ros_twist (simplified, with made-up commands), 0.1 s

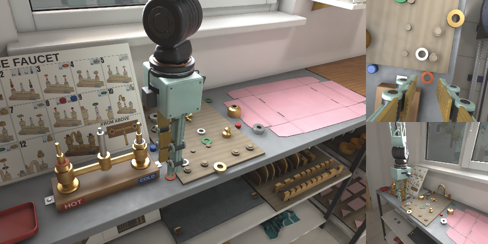R 560 383 845, 0 0 -100, -100 0 0, 39. Camera 109 617 1303, 71 -42 -56, -48 -87 5

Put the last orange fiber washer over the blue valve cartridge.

twist: {linear: {x: 0.000, y: -0.002, z: -0.026}, angular: {x: 0.00, y: 0.00, z: 0.00}}
gripper: {position: 0.039}
